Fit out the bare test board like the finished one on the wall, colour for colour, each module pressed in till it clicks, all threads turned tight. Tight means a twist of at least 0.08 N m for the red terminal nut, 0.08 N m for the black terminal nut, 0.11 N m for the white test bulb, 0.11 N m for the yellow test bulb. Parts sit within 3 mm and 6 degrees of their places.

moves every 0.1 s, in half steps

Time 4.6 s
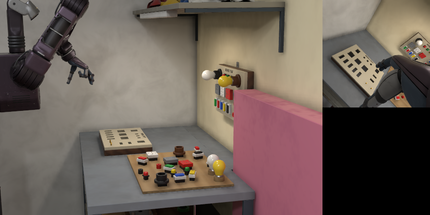C511 R411566751489599504594509532081t513489603i520589604m505590605r491534556l482533550e421486688

R471510492519546566500e541522472
R465502497523560580500e549530463
R464490505527576593500e557538456
R472474516527590607500e559546448
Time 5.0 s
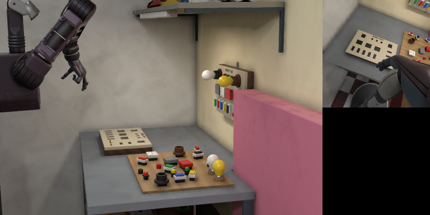C511 R404566752447578533582557499081t513489603i520589604m505590605r491534556l482533550e430491679

R489454526526602620500e560556439
R521436534526614630500e559564431
R561426534523624638500e555572426
R608430526518632649500e550580423
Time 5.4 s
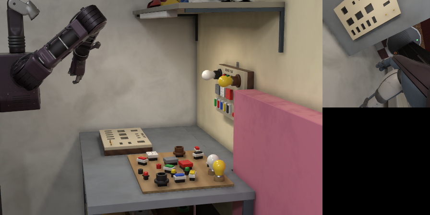C511 R408552761455514588493598480081t513489603i520589604m505590605r491534556l482533550e440502663

R652446508515634653500
R689476478513634656500
R708516444513634656500
R711558407515634655500
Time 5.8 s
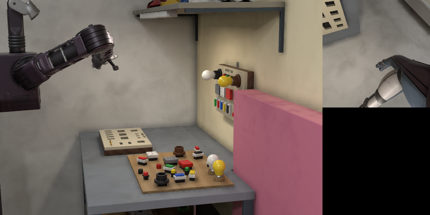C511 R447546758547506588416534542081t513489603i520589604m505590605r491534556l482533550e445519644

R693596373514632649500
R659628347513628642500e487576431
R613644333512622630500
R572652329510614618500
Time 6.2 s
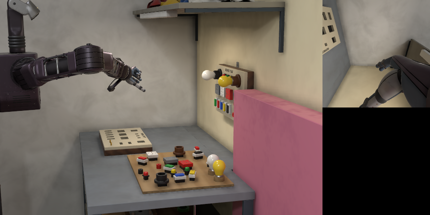C511 R482572728567568531489468594081t513489603i520589604m505590605r491534556l482533550e441534626

R533642338506604604500
R501628357504592588500
R482604379501578570500
R473582403500562557500
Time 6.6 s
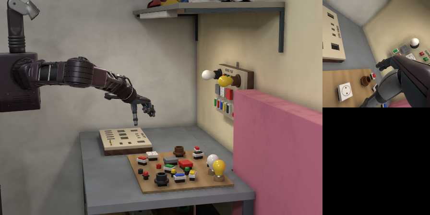C511 R483600697520598503567484572081t513489603i520589604m505590605r491534556l482533550e434543615

R474556431497544541500
R480534456497528525500
R489516479499512510500
hold
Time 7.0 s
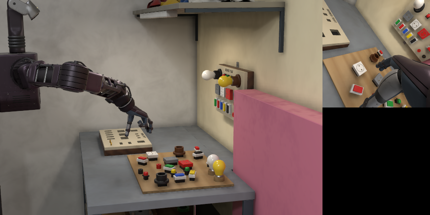C511 R478608687500600500584500555081t513489603i520589604m505590605r491534556l482533550e431545612

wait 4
R497500496500500500500
hold
hold
R506504497500484500500t500502501i500498501m500498500
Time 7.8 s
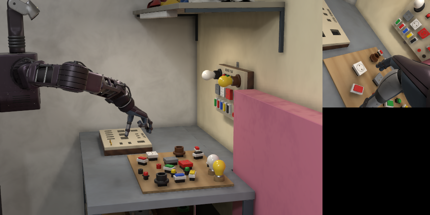C511 R478608687500600500583500555081t513489603i520589604m505590605r491534556l482533550e431545612

R512514496500468500500t500512501i500485501m500488500
R516546498500462500500t500511501i500486501
R514576498500466500500t500513500i500489500m500488500
R510582497500478500500t500504501i500501500m500498500r500500499
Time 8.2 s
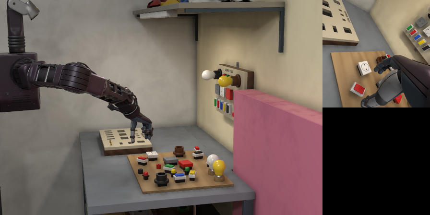C511 R481617687500600500568500573062t513502605i520574606m505577605r491534556l482533550e433547615

R506568497500490500500t501522499i500491500m500488499r500500498l500500498
R500540498t500504500i500497500m500495500r500500499l500500499
hold
Ri500501499r500500501l500500501
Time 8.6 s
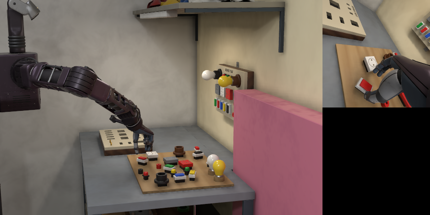C511 R482626687500600500565500576047t513511605i520571606m505570605r492533555l482533549e436549617

R499500496
R499504496t500504500i500496500m500495500
R499516496500498500500t500504500i500495500
R498528498500496500500t500504500i500495500m500495500
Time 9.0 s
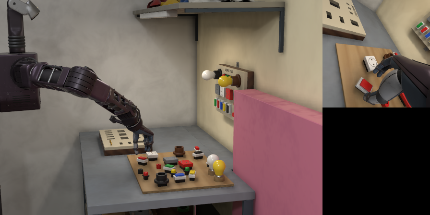C511 R482627687500600500565500576044t513511605i520568605m505567605r492533556l482533550e436550617

R498536498502496500500t500504500i500495500m500495500
R498536498t500504500i500495500m500495500
R499528496500498498500t500504500i500495500m500495500
R498518498t500505500i500495500m500495500
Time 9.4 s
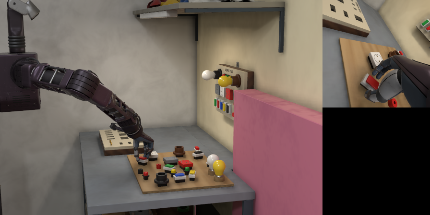C511 R482633687500600500563500578033t513515605i520561605m505561605r492533556l482533550e438552619

R498510498500500500500t500505500i500496500m500495500
Rt500505500i500496500m500495500
Rt500505500i500496500m500495500
Rt500506500i500496500m500495500
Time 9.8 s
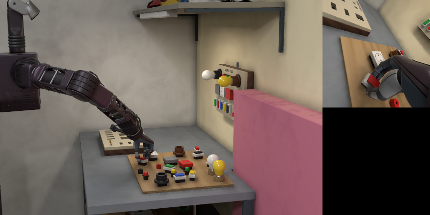C511 R482635687500600500563500578023t513521605i520556605m505555606r492533556l482533550e438553620

Rt499501500i500495500m500499500
Rt500504499i500499500m500498499
Rt500509497i500498499m500496498r500501498l501500498
Rt501513496i499497498m500494497r500500497
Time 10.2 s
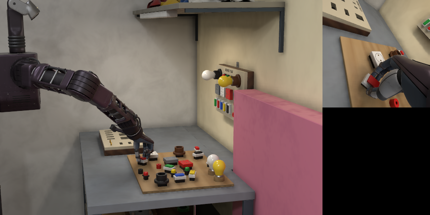C511 R482635687500600500563500578021t513522605i520555606m506555606r492534555l482533550e438553620

Rt501512497i499495499
Ri499494499m499493498r500500498l501500498
R499498496r500500498
R499492496r500500498l500500498
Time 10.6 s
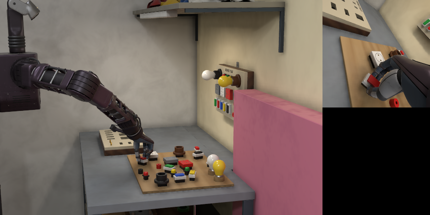C511 R482634687500600500563500578020t513522604i520555605m505554606r492534552l483533547e438553620

R498476498
R496456501500498500500r500500498l500500498e495492495
R490440515500492500500
R479434541500486500500
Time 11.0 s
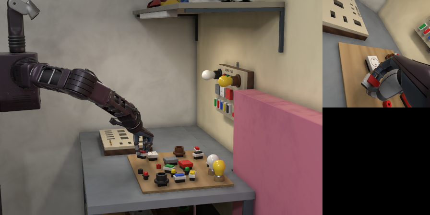C511 R481626688500600500561500579020t513522605i519555605m505554606r492533550l482533545e436551617

R469444569500480500500r500501498l500501498
R461470588500478500500
R457492597502476500500
R453500599502476500500
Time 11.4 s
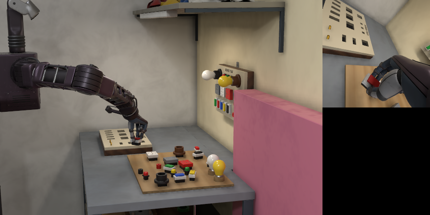C511 R474619705500600500548500587020t513522605i519555605m505554606r492534548l482534543e442549625

R453502597500476500500r500501499l500501500e552498584
R453500599500476500500
R455500599500476500500
R453500601502476500500
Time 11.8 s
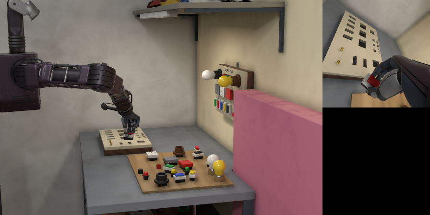C511 R465619726500600499533500595020t513522605i519555605m505554606r492535547l482535543e451549641

R455502599502476500500
R453502599502476500500r499501499e525504612
R453500599500476500500e519496612
R453498599500476500500e512496615
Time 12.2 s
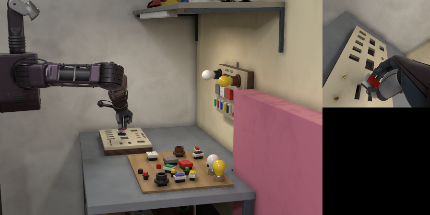C511 R456619748500600500516500599020t513522605i519555605m505554606r491536547l482535543e456550661

R455500597502478500500
R455500597502478500500
R455500597500476500500
R453500597500476500500
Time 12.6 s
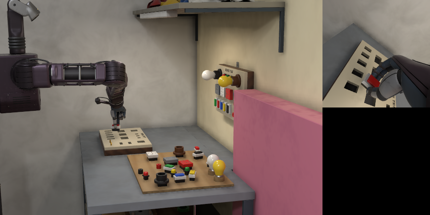C511 R447619769500600499499501600020t513522605i519555605m505554606r491536547l482535543e455550682

R452500595502476500500e472516605
R456500591502478500500e465520600
R462508578502482500500
R471520556502486500500
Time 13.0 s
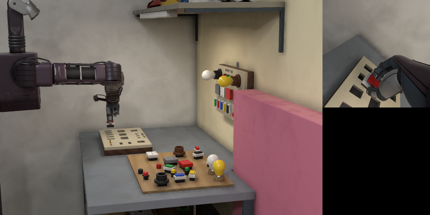C511 R438619789500600499483501599020t513522605i519555605m505554606r491536547l482535543e449553701

R482522531502492500500
R491512509
hold
hold
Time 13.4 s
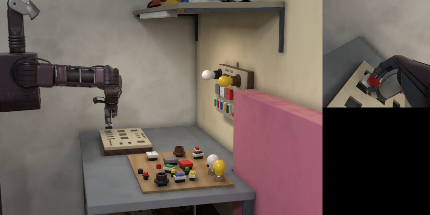C511 R436622793500600500480500598020t513522605i519555605m505554606r491536547l482535543e447557706

R497514494501496494500
R495526495502492488500
R493526495503494490500
R493518495503496494500
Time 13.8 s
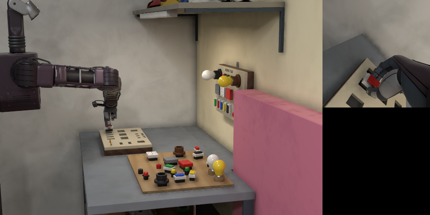C511 R436626793506600501476500597020t513522605i519555605m505554606r491536547l482535543e446558706

R495512497
R497508494500500498500
R495504495e493518507
Re493524507
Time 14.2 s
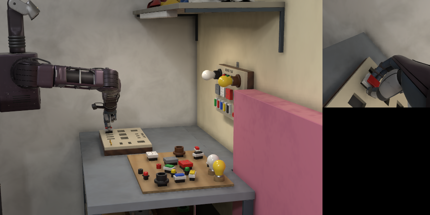C511 R436628793507600502476500597020t513522605i519555605m505554606r491536547l482535543e446560707

R497502494499500508500
R501504496498500514500
R501510496497500510500
R499512496
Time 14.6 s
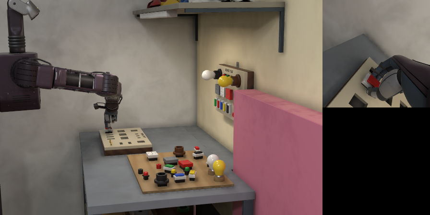C511 R436629793500600500475500597020t513522605i519555605m505554606r491536547l482535543e446564706

R497508496
hold
hold
hold
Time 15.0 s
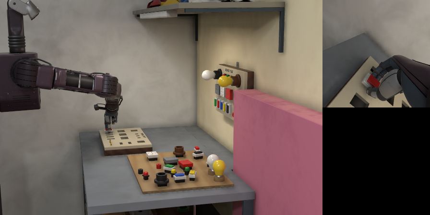C511 R436630793500600500476500597020t513522605i519555605m505554606r491536547l482535543e445565706

hold
R497500494
hold
R497498494
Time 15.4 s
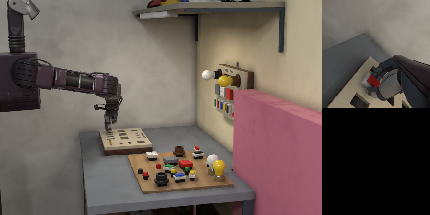C511 R436630793500600500475500597020t513522605i519555605m505554606r491536547l482535543e445565706

R497498494t500511497
hold
hold
R497502494t500505499i500497499m500497499
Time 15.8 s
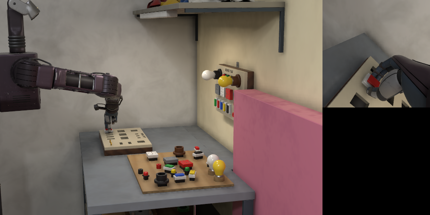C511 R436630793500600500475500597020t513522604i519555605m505554606r491536547l482535543e445565706

Rt501500500i500499500m500499500
R497492492500504500500t500498500i500502500m500502500
R495482493500508500500t500496500i500504500m500504500
R495484493t500496500i500504500m500504500
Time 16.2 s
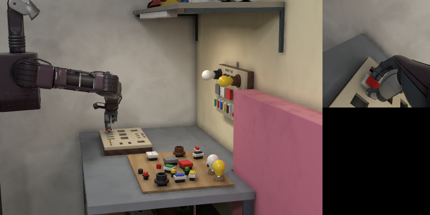C511 R436628793500600500479500598026t513519605i520558606m505557606r491536547l482535543e446563705

Rt500498500i500504500m500505500r500500501l500500501
R497498496500502500500i500502500m500503500l500499503
Rt500501500m500501499r500498505
Rr500499503l501498503
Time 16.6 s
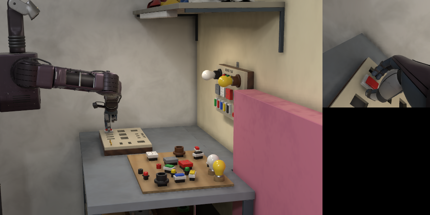C511 R436628793500600500480500598030t513518605i520560606m505560605r491535550l481534546e446563705

Rt500506500i500494500m500494500r500499507l501499505
Rm500495500
Rt500505500i500494500m500495500
Rt500505500i500496500m500496500
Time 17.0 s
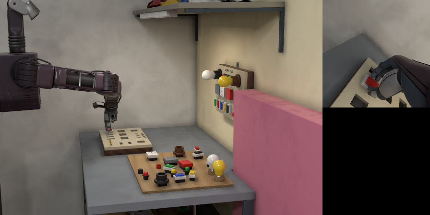C511 R436628793500600500480500598018t513524605i520554606m505555605r491534556l482533550e446563705

Rt500503499i500498499m500498499
Rt500507498i500495499m500496499r500500498l500500498
Rt500510497i499494498m500495498l501500498
R497506494r500500497l501500498
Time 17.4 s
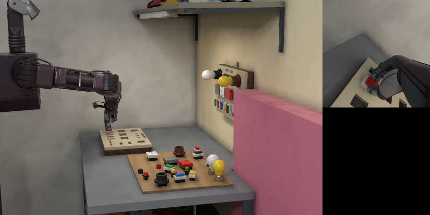C511 R436628793500600500480500598014t513526604i520552605m505553605r491534554l482533549e446563705

R497514492m500495498l501500498
R497522490t501509498m500494498r500500498
R496530488r500500498l500500498
R498536486m500495499r500500498l500500498
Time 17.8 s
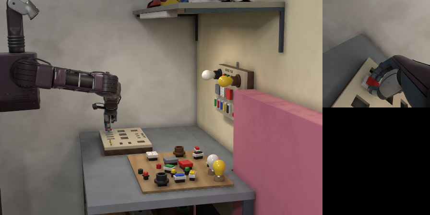C511 R435629793500600502480498598014t512526604i519552605m505553604r491534551l482533546e446564705

R498540486
R498540484i500495499r500500498l500501498
R498538486
R498526488
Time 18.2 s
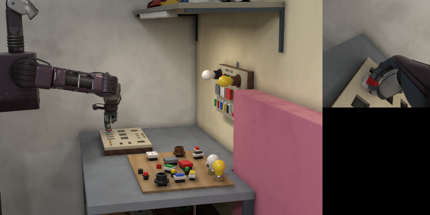C511 R436629793500600503480497598014t512526604i520552604m505553604r492534549l482534544e446565705

R499512490r500501498l500501499e494500513
R499506492
R499502494
hold
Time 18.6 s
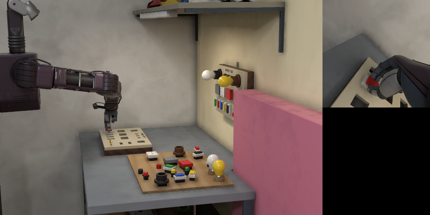C511 R436628793500600500480499598014t513526604i520553605m506554605r492535548l482535543e446563705

R497502492
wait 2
R497502494t500506498i499495499m500495498r500501499l500500499
R497500494t500502500i500498500m500498500r500501500l500500499
R497498494t500499500i500501500m500501500r500499500l500500501
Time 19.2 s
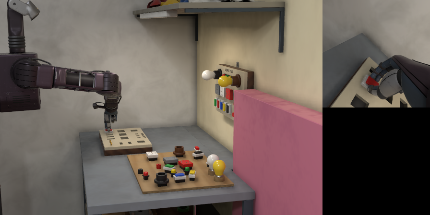C511 R436628793500600500480500598015t513526604i520553606m506554606r492535547l481535543e446563706

R499492492t500497500i500503500m500503500r500499500l500500501
R502470488500506500500t500495500i500505500m500506500
R507452479500512500500t500484500i500517499m500516499r500500503l501499502
R528458452500520500500t500476500i500524499m500523499r500499503
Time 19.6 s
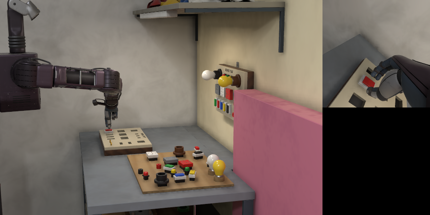C511 R437623791500600500484500599029t513520605i520561606m506562606r492534548l481534544e448558703

R550478425500528500500i500519500r500501504l501498503
R566494406500532500500m500509500r500500505l501498503e530480421
R566500404500530500500e523486420
R566500404500530500500t500498500r500499503e518492423
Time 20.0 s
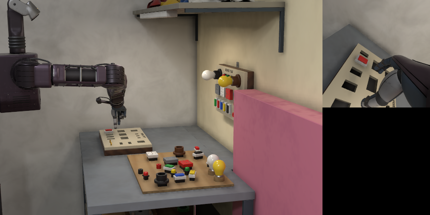C511 R449620774500600500504500600067t513500604i520580606m506579605r492534554l482532548e454553686

R564500405500530500500l500500501
R564502405500530500500
R566502404500530500500
R566502404500530500500l500501501
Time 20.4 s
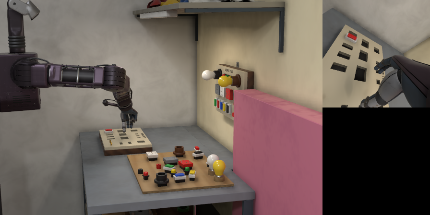C511 R463620755500600501526499597068t513499604i520580606m506579605r492533555l482532549e456553667

R564502405500530500500e495494434
R564500407498530500500
R566500406498528500500
R568500404500530500500
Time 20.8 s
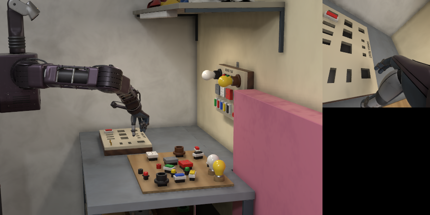C511 R477620736500600500546500589068t513499604i520580606m506579605r492533555l482533550e454552651

R566502406500530500500
R564500407500530498500e486498459
R564500407500530498500e487494465
R566500406500530500500
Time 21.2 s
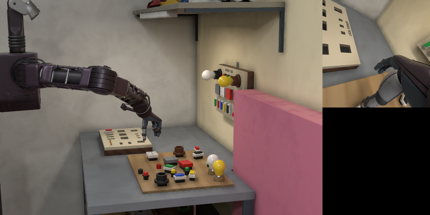C511 R491620717500600500564499577068t513499604i520580606m506579605r492533555l482533550e450551639

R566502406500530500500
R566502404500530500500
R566502404500530500500
R566500406500530500500
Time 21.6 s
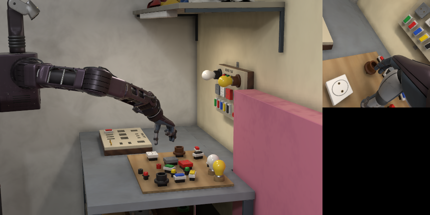C511 R505620697500600501579500561068t513499604i520580606m506579605r492533555l482533550e447552632

R566502406500530500500e500502500
R564506409498530498500e505502509
R561512413498530498500e508510515
R549522429500526500500e509514521
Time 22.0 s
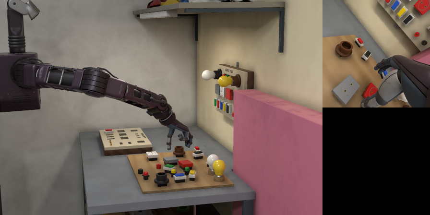C511 R519621679500600500590500543068t513499604i520580606m506579605r492533555l482533550e446552631

R533528449500522500500e511518525
R517520474500514498500
R505510489
hold
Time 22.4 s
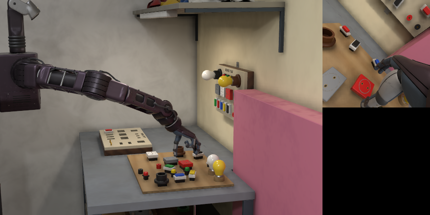C511 R524625672500600500594500533068t513499604i520580606m506579605r492533555l482533550e447555633

hold
hold
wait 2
R496502501
hold
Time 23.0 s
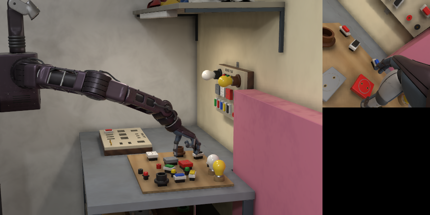C511 R524625672500600500594500533068t513499604i520580606m506579605r492533555l482533550e447555633

hold
hold
R498516498500498500500t500505500i499496500m500495500
R496530499
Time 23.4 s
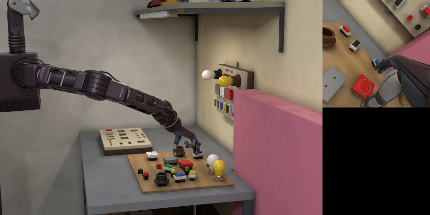C511 R524626672500600500594500534066t513500605i520579606m506578605r492533555l482533550e447555633

R496538499500498502500t500505500m500495500
R498536498t500505500i500497500m500495500
R498528498500498500500t500505500i500497500m500495500
R498518498t500505500i500497500m500495500
